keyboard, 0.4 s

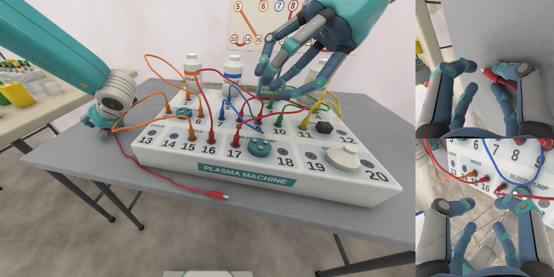R 104 76 228, -60 80 0, 55 42 -72, 39, tips 0 -26 123, 27 0 124, 0 26 123, -27 0 123. L -348 269 371, -68 66 31, 72 52 46, 32, tips 0 22 122, 23 0 123, 0 -23 123, -21 0 122. Base. Head 0 41. Camera 1050, 0 66 75, 100 0 0

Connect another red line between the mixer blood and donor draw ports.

L> f1 x7 thumb 0 -5 0 index -5 0 0 middle 0 4 0 ring 4 0 0
